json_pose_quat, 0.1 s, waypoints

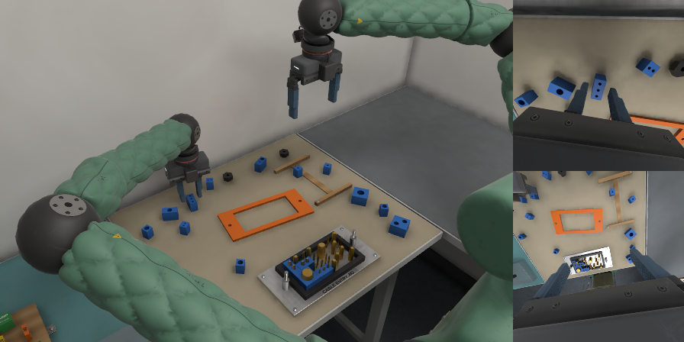R 633 -108 1143, 0 0 -100, 0 -100 0, 110. L 848 126 845, 0 0 -100, -21 -98 0, 37. Camera -22 534 1653, 64 -47 -61, -60 -80 -1
{"right": {"position": [0.633, -0.108, 1.143], "rotation": [0.000, 1.000, 0.000, -0.001], "gripper": 0.110}, "left": {"position": [0.848, 0.126, 0.845], "rotation": [0.002, -0.994, 0.107, 0.000], "gripper": 0.037}}

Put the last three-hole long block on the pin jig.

{"right": {"position": [0.633, -0.108, 1.142]}, "left": {"position": [0.847, 0.126, 0.836]}}
